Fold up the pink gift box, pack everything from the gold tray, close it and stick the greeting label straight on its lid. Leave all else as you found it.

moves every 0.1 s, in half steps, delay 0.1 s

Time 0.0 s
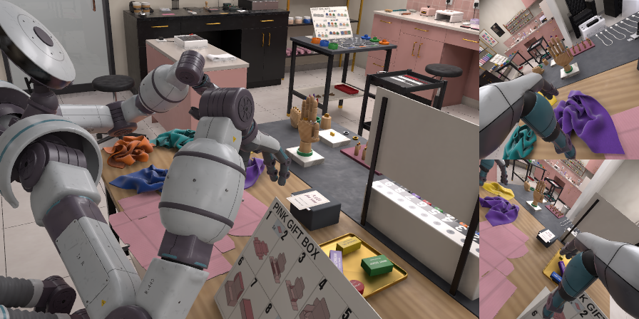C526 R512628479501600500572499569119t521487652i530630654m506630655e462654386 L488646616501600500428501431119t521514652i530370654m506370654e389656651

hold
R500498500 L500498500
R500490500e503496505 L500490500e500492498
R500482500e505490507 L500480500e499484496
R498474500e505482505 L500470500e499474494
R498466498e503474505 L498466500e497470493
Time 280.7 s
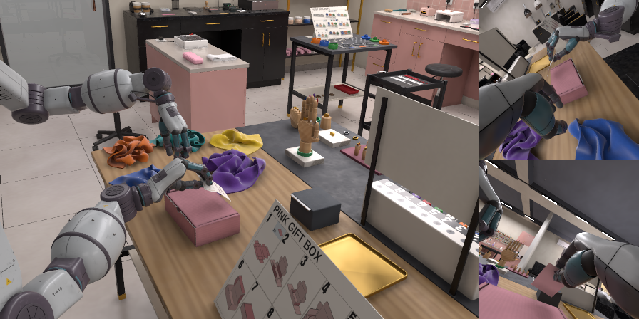C526 R474658538577545546543411514000t522552653i529568655m505567655e400657395 L449664593500600500434500575032t521468653i530416654m506416654e325630614

hold
hold
R500502500
hold
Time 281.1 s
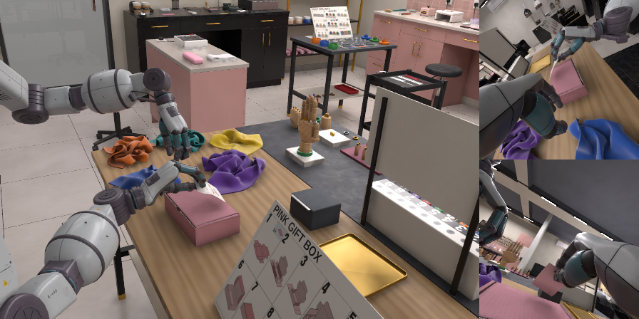C526 R472659538577544546543411514000t522552653i529568655m505566655e400657394 L449664593500600500434500575032t521468653i530416654m506416654e325630614

R498500499
Rt500511496m501495498
hold
hold
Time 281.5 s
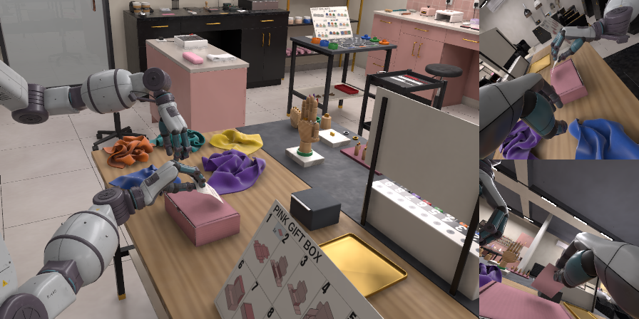C526 R471659538577544546543411514000t522552653i529568655m506567655e400657394 L449664593500600500434500575032t521468653i530416654m506416654e325630614

R503504499494494495500
R504508500487490491500
R508508502485490490500
R505510503484490492500
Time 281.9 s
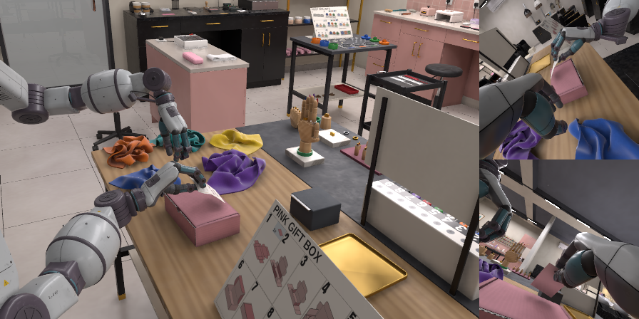C526 R472660538577544547539410519000t522551653i529568655m506567655e402656392 L449664593500600500434500575032t521468653i530416654m506416654e325630614

R502516501
R500522500496498498500
R495526497
R489524495
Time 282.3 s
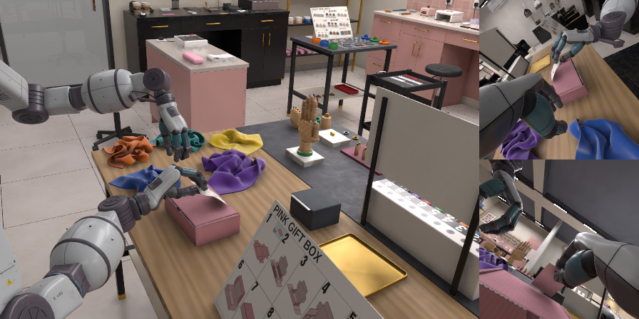C526 R473663538577544547535410528000t522551653i529568655m506567655e404654391 L449664593500600500434500575032t521468653i530416654m506416654e325630614

R488526492499500502500
R488526492498500504500
R489524495498500504500
R491522495498500504500
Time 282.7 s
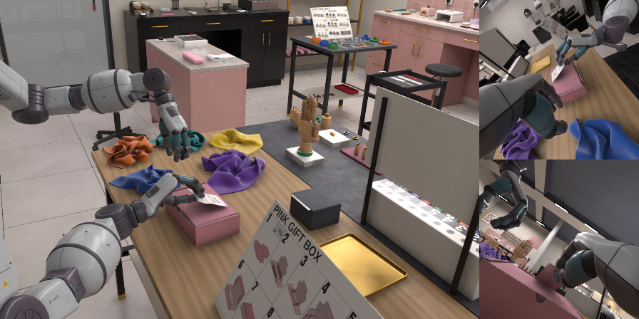C526 R470669537576545547535411528000t522551653i529568655m506567655e402655390 L449664593500600500434500575032t521468653i530416654m506416654e325630614

R495514497
R498506499499500502500
hold
hold
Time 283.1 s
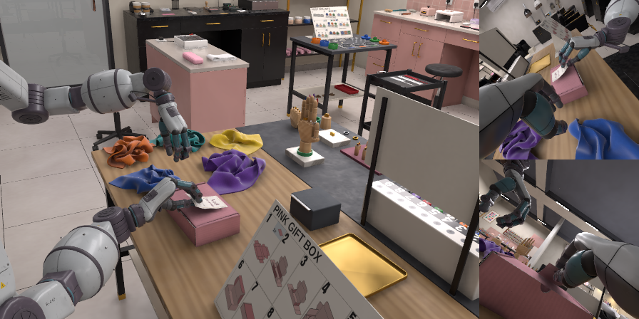C526 R469672536575547546537412529000t522551653i529568655m506567655e401655389 L449664593500600500434500575032t521468653i530416654m506416654e325630614

hold
hold
hold
L500498500
hold
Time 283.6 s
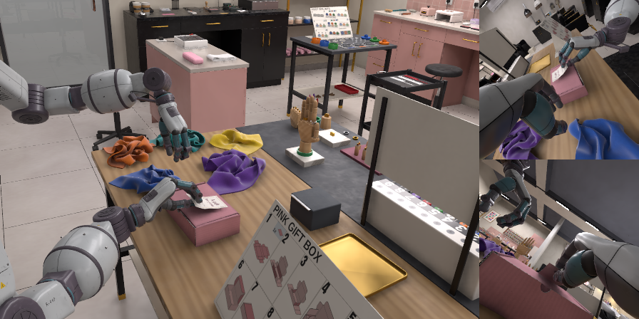C526 R469672536575547546537412529000t522551653i529568655m506567655e401655389 L449664593500600500434500575032t521468653i530416654m506416654e325630614

hold
hold
L524506467500504500500
L548510437498506499500
L560510423498506499500
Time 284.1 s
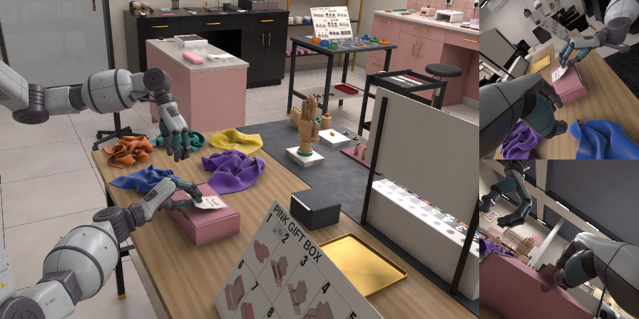C526 R469672536575547546537412529000t522551653i529568655m506567655e401655389 L450664591501600500434500575032t521468653i530416654m506416654e327631613

L559508425498506499500
L556510425498506499500
L555510427499506497500
L555510427497508496500
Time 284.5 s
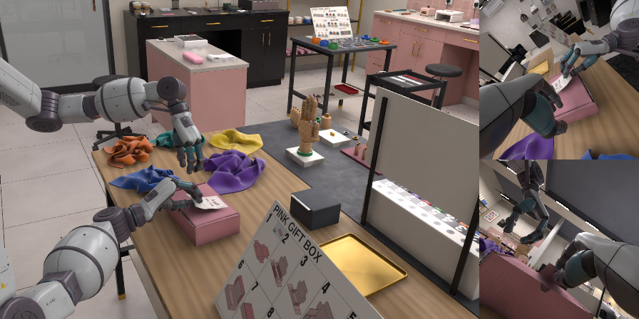C526 R469672536575547546537412529000t522551653i529568655m506567655e401655390 L463666574500600498438502579032t521468653i530416654m506416654e341635606

L556508425497508496500
Rt499510497i500492497 L556510425498506499500
L556510425498506499500
L555510427499506497500
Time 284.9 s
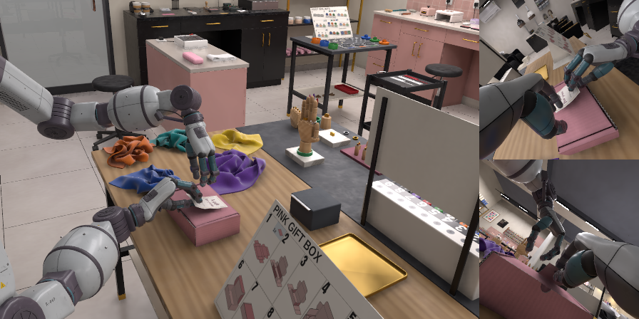C526 R469672536575547546537412529000t522551653i529568654m506567655e401655390 L476668558501600497442503582032t521468653i530416654m506416654e354637598

L552510432497506496500
L531524457
L510536485
L499532502501500498500
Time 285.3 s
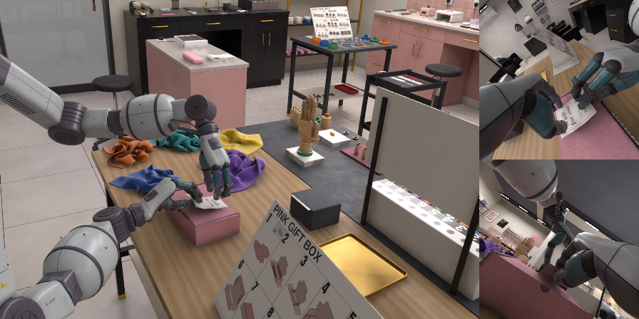C526 R469672536575547546537412529000t522551653i530568654m506567655e401655390 L486672544502600495446505584032t521468653i530416654m506416654e365638589

L498518504
L499512502
R501498498t499508497i500494497m500496498 L500514500
R507486504t500503499i500498499m500499499
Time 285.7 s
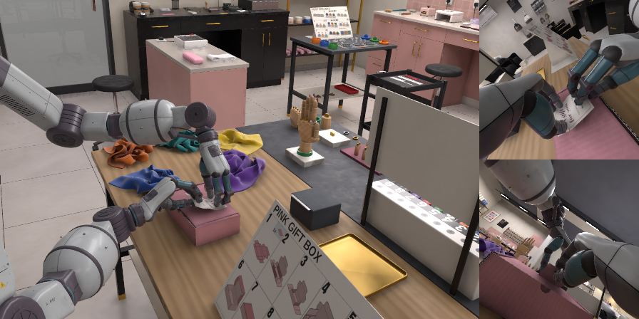C526 R469672536575547546537412529000t522551653i530568654m506567655e401655390 L486676545503600496446505584032t521468653i530416654m506416654e364639588

R513476509t500499500i500501500m500501500e516496504
R510480507 L498510499
Ri500501500m500501500
R500498500t500499500i500502500m500502500
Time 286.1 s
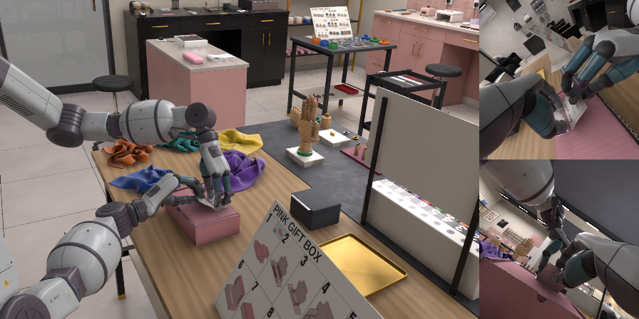C526 R471669537575547546537412529000t522549654i530568654m506567655e403654390 L486677545503600496446505584032t522468653i530416654m506416654e364639588

Rt500498499i500503500m500504500
Rt500493499i500507500m500507500
Rt500489499i500509501m500508500
Rt499489499
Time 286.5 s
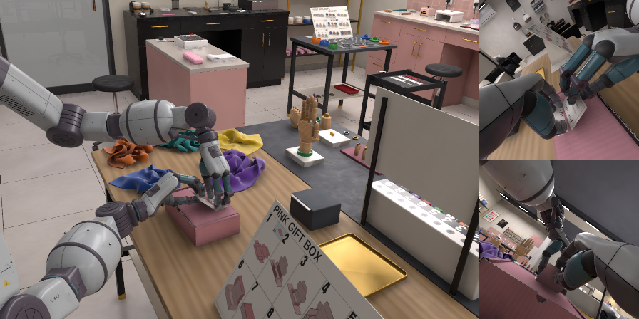C526 R471669537575547546537412529005t522546653i530572654m506571655e403655390 L486677545502600496446504584032t521468653i530416654m506416654e364639588

Rt499491499i500503500
Rm500501499
Ri500499500
Rt499500500
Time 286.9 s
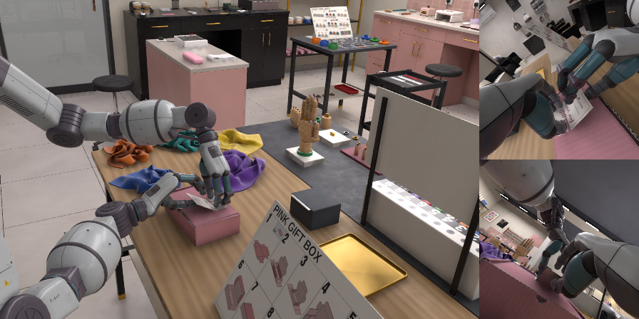C526 R471669537575547546537412529023t522534652i530578655m506577655e403655390 L486677545502600496446504584032t521468653i530416654m506416654e364639588

R504496500499500502500t499501500
R510490503497500505500t499502501
R512484506495500511500t499503501 Lt501500500
R511484505494500512500t499503501
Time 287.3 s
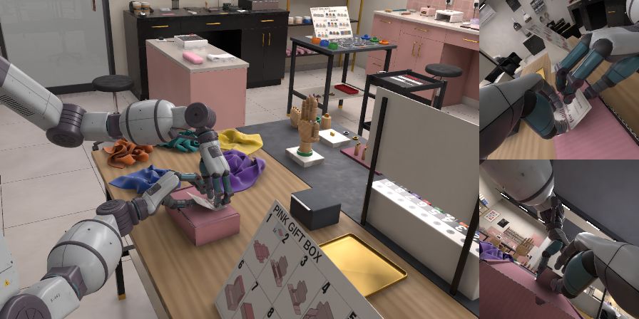C526 R471668538575549546538413530022t522535652i530577655m506577654e404654390 L486677545502600496446504584032t521468653i530416654m506416654e364639588

R502486501495500511500t499503500
R490492493496500507500t499503500
R481492488t499504499
R476496485t499505499 Lt498501501
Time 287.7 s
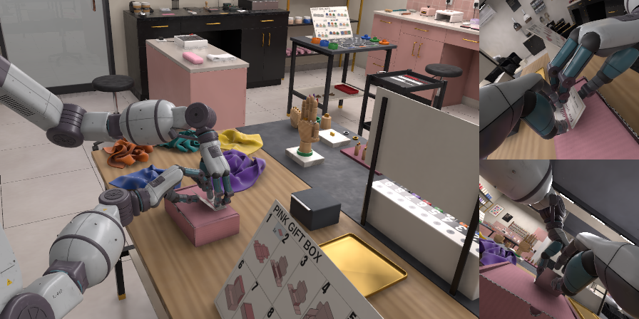C526 R472666538571556544545417533021t521535654i530577655m506577654e405654390 L486677545502600496446504584031t524467653i530416654m506416654e364639588

R476496485t499505499 Lt497502501
R476498485t499505499 Lt496503501
R478498486t500504499
Lt497502500
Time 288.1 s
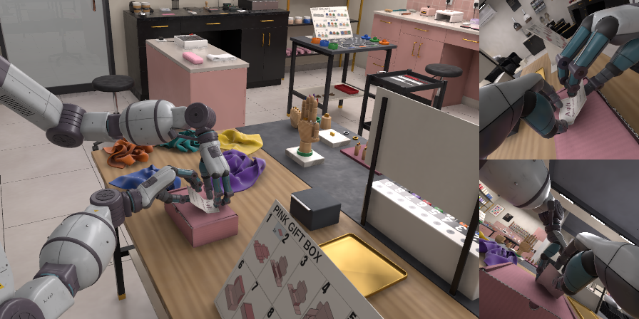C526 R467665535571556544545417533017t521540653i530577655m506577654e402654387 L486677544502600496446504584031t523467653i530416654m506416654e364639588

hold
R502502501 Lt497502500
Rt500499500 Lt496502500
hold
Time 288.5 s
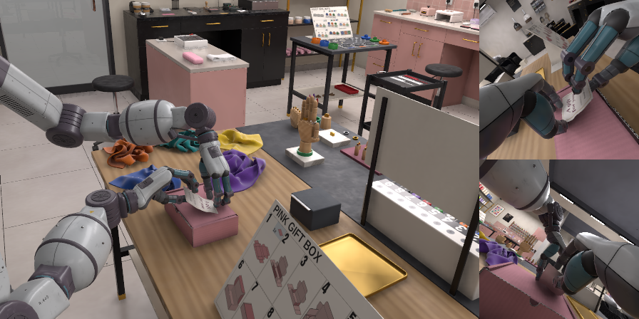C526 R465665534571556544545417533015t521542653i530577655m506577654e401654386 L486677544502600496446505584031t523468653i530416654m506416654e364639588

Rt500498500
R504502502
Rt501498501 Lt495502500
hold
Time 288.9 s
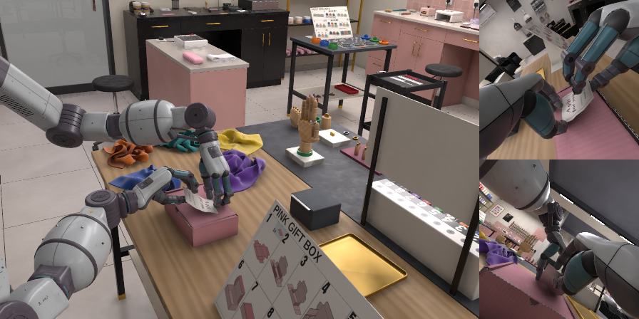C526 R465665534571556544545417533017t521540653i530577655m506577654e401654386 L486677544502600496446505584032t522468653i530416654m506416654e364639588

Rt501498501
hold
Lt495503500
Lt495503501
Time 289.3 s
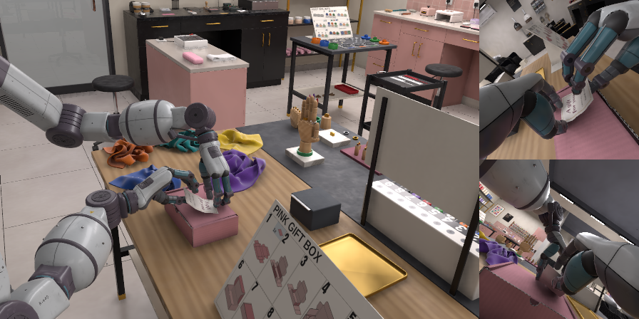C526 R465665534571556544545417533019t522538654i530577655m506577654e401654386 L486677544502600496446505584032t522468653i530416654m506416654e364639588

R502504501t500501500i500496500m500498501 Lt494503501
R498506499t500503499i500498499m500501500
R496508498t500506499i500496499m500499500
R497510496i500498499m500500499
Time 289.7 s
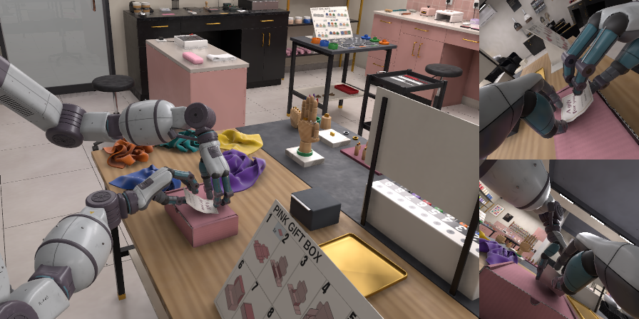C526 R465665534571556544545417533016t522539654i530575655m506576655e400654386 L486677544502600496446505584032t522468654i530416654m506416654e364639588

R499510497t500504499
Rt500503500i500498500m500499500
Rt500502499m500499500
Lt494504499
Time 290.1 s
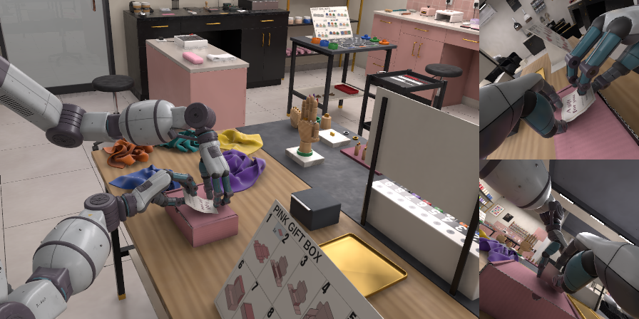C526 R464667533571556544545417533010t522544652i530573654m506576654e400654385 L486677544502600496446505584032t522468654i530416654m506416654e364639588

Rt500502500i500499500m500498500 L503504504
Rt500501500m500499500 L506490505
L510472512
Rt500501500i500499500m500499500 L513452527498502499500t502499500
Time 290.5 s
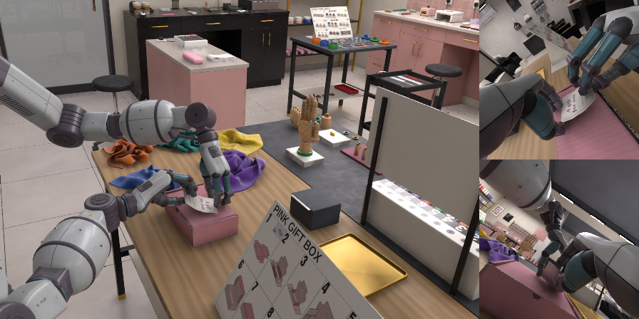C526 R465667533570556544545417533006t522546652i530571654m506574654e400654385 L486676545502600496446505584034t517471653i530416654m506416654e365639588

R500494500500500496500 L510448546500504500500t505497500
R503478504505502491500e506500505 L496460561500504500500
R511468510507504486500 L482476570
R523470516508504484500 L473484574500502500500
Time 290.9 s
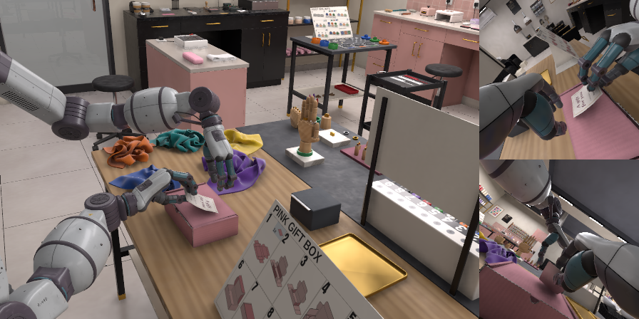C526 R465664533573553544542415532005t522547652i530571654m506574654e400654386 L488666553503600496448505585033t520469653i530416654m506416654e367634593

R525478517507504486500 L475488561500504500500
R516490508 L486496531
L496502507499500502500
L501500498
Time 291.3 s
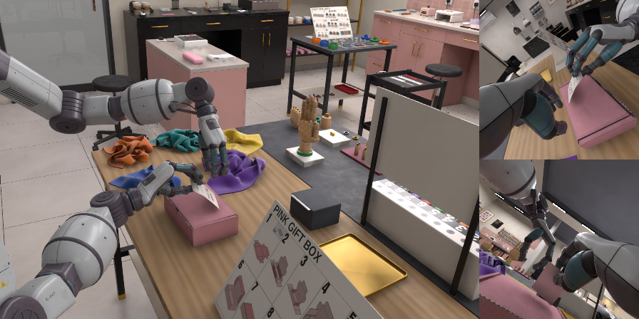C526 R469659537578544544535410527004t522547652i530571654m506574654e402655390 L483663566503600495449506586032t521469653i530416654m506416654e362631599

hold
hold
hold
R497502501 L499504502
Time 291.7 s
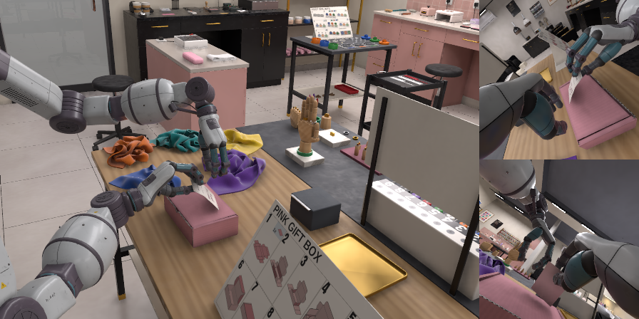C526 R470659536578544544535410527004t522547652i530571654m506574654e402655390 L483663566503600495449505586032t521469653i530416654m506416654e362631599

R497502501
L500502500
hold
hold
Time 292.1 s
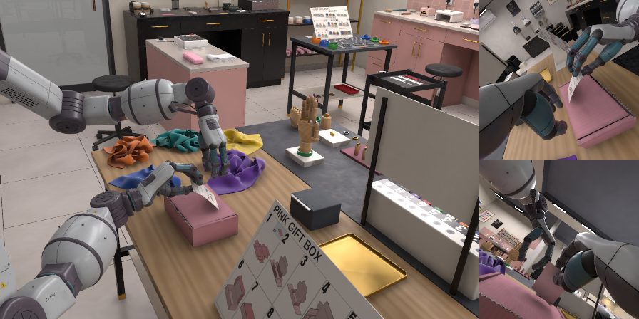C526 R469659536578544544535410527004t522547652i530571654m506574654e401655390 L483664566503600495449505586032t521469653i530416654m506416654e362631599

R506502501496492498500
R511502501493484496500
R515500501491480495500
R515500501489480495500
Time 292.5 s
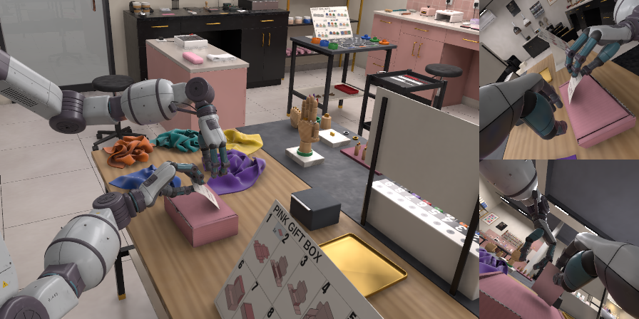C526 R470659537576544547532411531004t522547652i530571654m506574654e404653388 L483664566503600495449505586032t521469653i530416654m506416654e362631599

R513502500489480495500
R513502502491480495500
R508508502i500499500m500499500
R501516498497496501500
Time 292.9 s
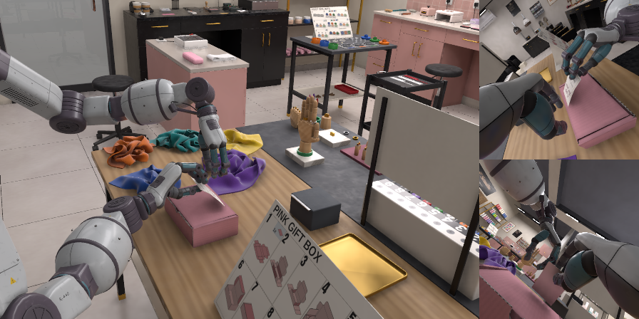C526 R473660537571545555523412542004t522547652i530571654m506574654e412647382 L483664566503600495449505586032t521469653i530416654m506416654e362631599

R488524496499498502500
R482528491e495500493
R480530490498500504500
R485530490496500507500
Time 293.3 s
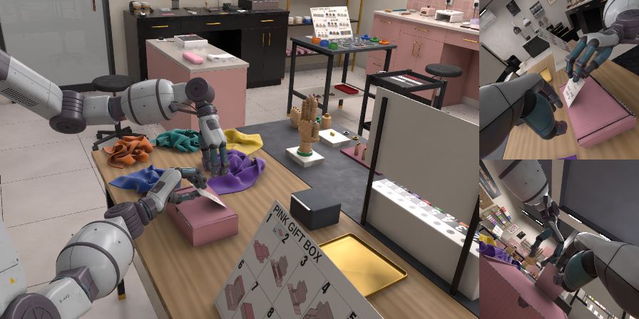C526 R471665536569546556523413543004t522547652i530570654m506573654e412646381 L483664566503600495449505586032t521469653i530416654m506416654e362632599

R492526494495500511500
R495524497492500516500
R498520499489500521500t499499500
R500514500487500520500i500501500
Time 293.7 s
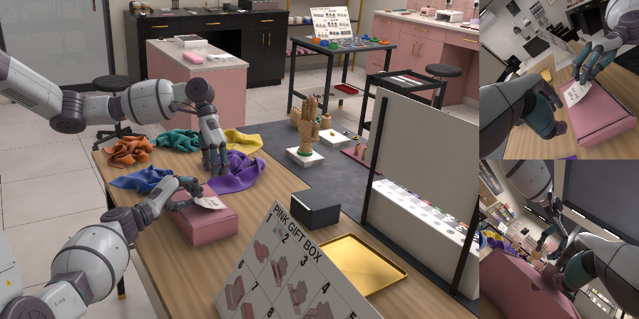C526 R469671535565553554530417547004t522547652i530570654m506573654e411647380 L483664566503600495449505586032t521469653i530416654m506416654e362632599

R500508500491500513500
R498504499
Rt500497501i500502500
hold
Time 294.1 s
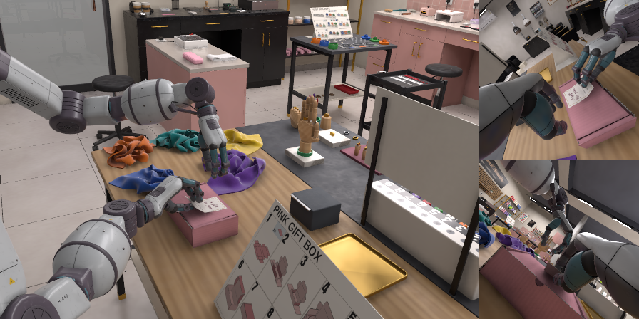C526 R468673535560563550538423552005t522546652i530571654m506573654e413645380 L483664566503600495449505586032t521469653i530416654m506416654e362632599

Rt500496501
Rt499497501
hold
R501498498 L501498498
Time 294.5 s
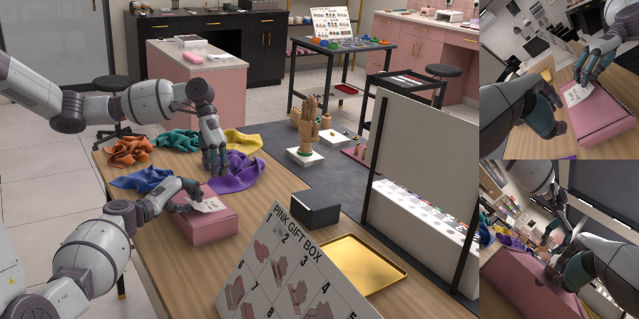C526 R468673535560563550538423552009t522543653i530572654m506573654e413645380 L483664566503600495449505586032t521469653i530416654m506416654e362632599

Rt499500500
hold
hold
Rt499501500 L504512471
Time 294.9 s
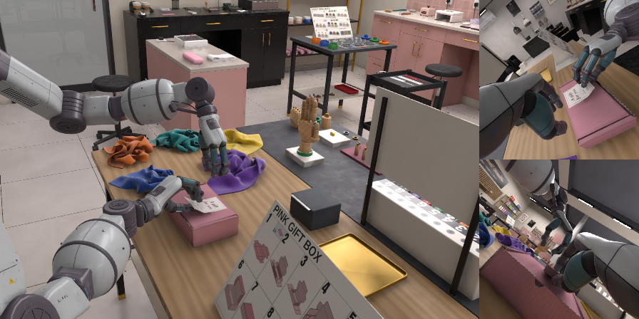C526 R468673535560563550538423552009t522542654i530572654m506573654e413645379 L483663566503600495449505586032t521469653i530416654m506416654e363631599

L507524443
L510530429
L510526431
Rt499500499 L510526431
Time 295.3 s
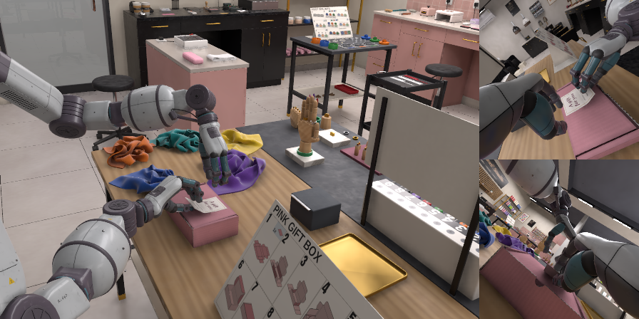C526 R468673535560563550538423552008t521543654i530572654m506573654e413645379 L484668556502600495449505586032t521469653i530416654m506416654e364634595

Rt499500499 L508528437
L503528459
Rt499500500 L502528487
L500524500
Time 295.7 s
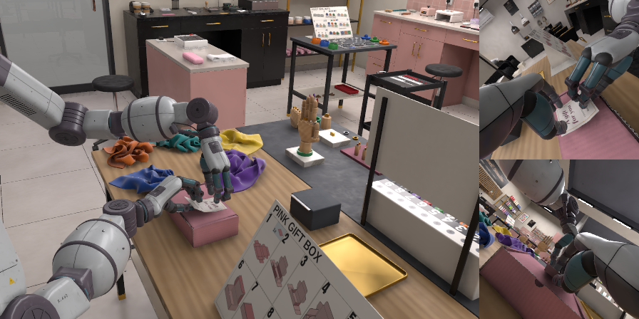C526 R468673535560563550538423552008t521544653i530572654m506573654e413645379 L486673543502600496449505586032t521469653i530416654m506416654e366638588

L500520500
L500512500
L498508499
L491496495t500500501
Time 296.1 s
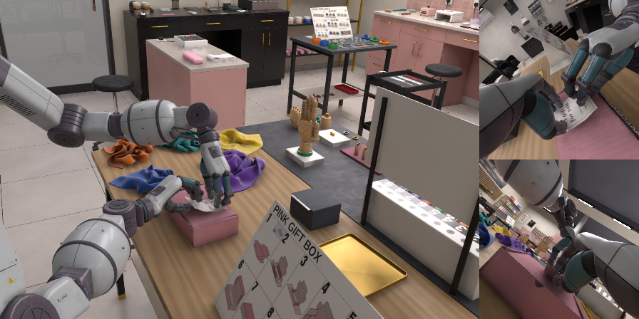C526 R468673535560563550537423552008t521544653i530572654m506573654e413645379 L486677543503600496449505586032t521468653i530416654m506416654e366639588

L485486490e487508498
L476486485
L468496484
Rt500499501 L476514490
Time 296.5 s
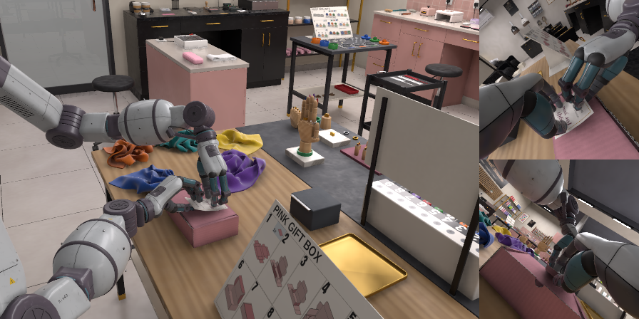C526 R469673535560563550537423552008t521544653i530572654m506573654e413645379 L483675541503600496449505586032t521468654i530416654m506416654e363640588

Rt501499501 L493520496
L502516501
R502500501 L504508502
Rt500503499 L505494503
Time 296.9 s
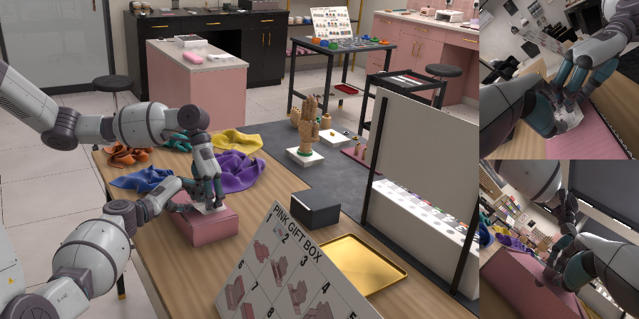C526 R468673535560563550537423552010t521541654i530572654m506573654e413645380 L480677540503600496449505586032t522468654i530416654m506415654e360641587

L511476510
L523454534
R502498501499500502500t500499499i500502500m500502500 L528444559
R505498503493504514500t500498499 L512454582
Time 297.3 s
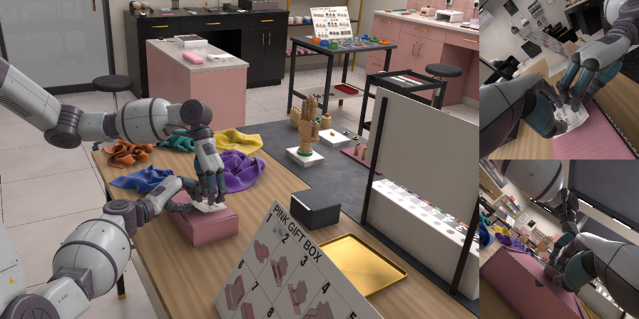C526 R468673535560563550537423552008t522544653i530572654m506573654e413645379 L483672543503600496449505586032t522468654i530416654m506416654e363639589

R506498505484508528500t500497499e549480514 L488474593
R505498507478508534500t500497500e565472522 L475484597
R504498509476508535500e565472527 L473488592
R505496507476508535500e561474534 L484492557
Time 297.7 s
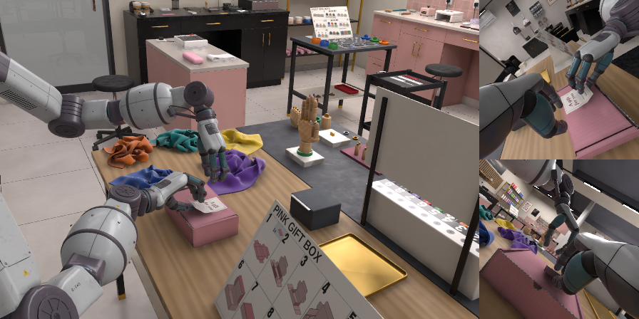C526 R469673535550576541552436556012t521541652i530574654m506574654e421642382 L482664562503600495449506586032t521468654i530416654m506416654e361633597

R506498505477508536500e557476538 L494498517
R506500505477508536500e553480541
R508498506477508536500e551480546 L501500498
R508498506477508536500t500500501e547482549
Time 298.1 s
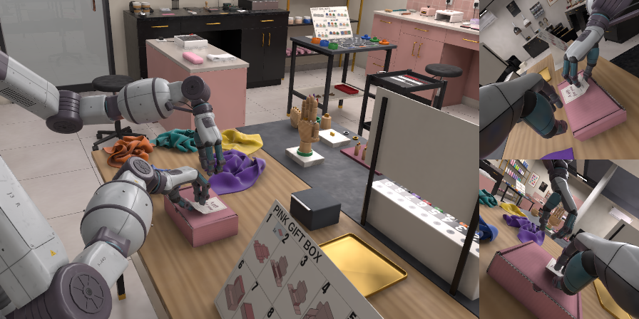C526 R470674536531592524569461561013t521540653i530574654m506575654e433637390 L479663569503600495449506586032t521468654i530416654m506416654e359632600

R508500506476508535500e543482551
R505506507472506537500t501501501e543484560
R505504507472504537500e543482565
R504506505475502532500
